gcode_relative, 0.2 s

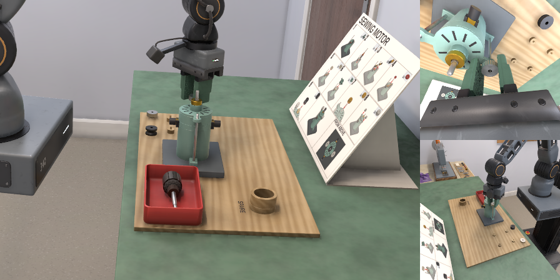R 442 142 938, 0 0 -100, -73 69 0, 25. Base. Camera 505 -1205 1409, -2 92 -39, 99 5 8

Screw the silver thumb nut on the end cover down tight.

G91 G1 X0.0 Y0.0 Z0.0 A0.0 B0.0 C0.0 S35.7
